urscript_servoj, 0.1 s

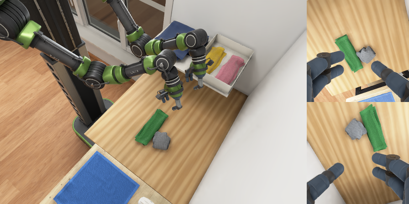R joints -32 41 83 -27 -92 -146, 650 67 462, 0 -1 -100, -98 21 0, 41, tips 0 -29 145, 12 29 146, -12 29 146. L joints 5 33 99 19 -96 158, 664 236 465, 0 0 -100, 90 -43 0, 39, tips 0 28 145, 12 -28 146, -12 -28 146. Torso joints 841. Base. Camera 858 -365 1241, -30 42 -85, 77 64 5
servoj([-0.5506, 0.7212, 1.4469, -0.4701, -1.6140, -2.5395]) # right
rq_move(172) # right
set_thumb([0.000, -0.029, 0.145]) # right
set_index([0.012, 0.029, 0.146]) # right
set_middle([-0.012, 0.029, 0.146]) # right
servoj([0.0849, 0.5785, 1.7273, 0.3305, -1.6671, 2.7565]) # left
rq_move(176) # left
set_thumb([0.000, 0.028, 0.145]) # left
set_index([0.012, -0.028, 0.146]) # left
set_middle([-0.012, -0.028, 0.146]) # left
set_torso([0.841])
set_base([0.000, 0.000, 0.0000])

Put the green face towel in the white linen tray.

servoj([-0.5429, 0.5973, 1.5063, -0.4383, -1.5352, -2.5576]) # right
rq_move(183) # right
set_thumb([0.000, -0.024, 0.144]) # right
set_index([0.012, 0.026, 0.146]) # right
set_middle([-0.012, 0.026, 0.146]) # right
servoj([0.0586, 0.4459, 1.7780, 0.2826, -1.5718, 2.7905]) # left
rq_move(178) # left
set_thumb([0.000, 0.028, 0.146]) # left
set_index([0.012, -0.028, 0.147]) # left
set_middle([-0.012, -0.027, 0.146]) # left
set_base([0.000, 0.000, 0.0003])
